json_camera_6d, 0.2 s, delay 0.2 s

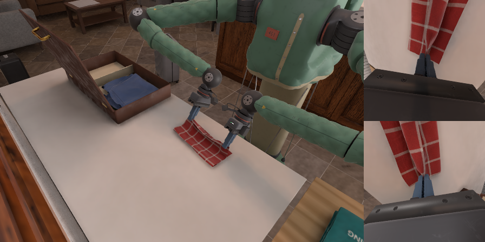R 44 -15 1040, -43 85 32, -66 -5 -75, 2. L 183 101 914, -43 85 31, 65 5 76, 2. Base. Camera 736, 1 -74 -67
{"right": {"position": [0.044, -0.015, 1.040], "rotation": [0.620, 0.532, -0.577, -0.658, -0.049, -0.752], "gripper": 0.002}, "left": {"position": [0.183, 0.101, 0.914], "rotation": [-0.623, -0.531, 0.574, 0.652, 0.051, 0.756], "gripper": 0.002}, "base": [0.000, 0.000, 0.000]}

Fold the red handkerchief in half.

{"right": {"position": [0.048, 0.000, 1.058], "rotation": [0.620, 0.530, -0.579, -0.637, -0.092, -0.766], "gripper": 0.000}, "left": {"position": [0.188, 0.116, 0.933], "rotation": [-0.623, -0.535, 0.571, 0.630, 0.090, 0.771], "gripper": 0.000}, "base": [0.000, 0.000, 0.000]}
